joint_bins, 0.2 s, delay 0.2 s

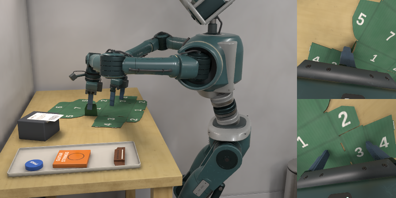R joints 94 26 -105 94 -95 74 -110, 497 -88 16, 15 0 -99, -2 -100 0, 110. L joints 95 36 -99 92 -93 80 -100, 523 161 53, 14 2 -99, 40 -92 4, 0. Torso joints 395. Base. Camera -159 1500 512, 28 -92 -27, -96 -29 0

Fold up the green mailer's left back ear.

128 128 128 128 128 128 128 255 121 123 129 124 126 116 131 0 127 128 128 128
